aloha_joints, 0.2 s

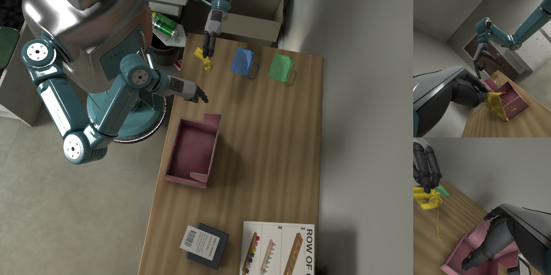R joints 93 24 -48 117 64 -96 50, 497 -30 1063, 6 16 -99, 86 50 13, 72, tips 15 -12 123, 15 106 123, 6 43 75. L joints 46 64 -11 138 94 -51 0, 432 146 1047, 29 -49 -82, -42 71 -57, 0, tips 14 -50 121, 22 -58 127, 4 -49 123. Torso joints 199. Base. Camera 751 -344 1919, -14 28 -95, 76 64 8
[0.809, 1.117, -0.189, 2.410, 1.635, -0.884, -0.003, 0.00, 0.014, -0.050, 0.121, 0.022, -0.058, 0.127, 0.004, -0.049, 0.123, 1.629, 0.424, -0.842, 2.037, 1.114, -1.681, 0.869, 0.75, 0.015, -0.012, 0.123, 0.015, 0.106, 0.123, 0.006, 0.043, 0.075, 0.199, 0.000, 0.000, 0.000]

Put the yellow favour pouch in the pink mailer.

[0.809, 1.116, -0.189, 2.409, 1.635, -0.884, -0.003, 0.00, 0.020, -0.073, 0.107, 0.019, -0.030, 0.113, 0.005, -0.041, 0.119, 1.630, 0.424, -0.843, 2.037, 1.114, -1.681, 0.869, 0.75, 0.015, -0.012, 0.123, 0.015, 0.105, 0.123, 0.006, 0.043, 0.074, 0.199, 0.000, 0.000, 0.000]
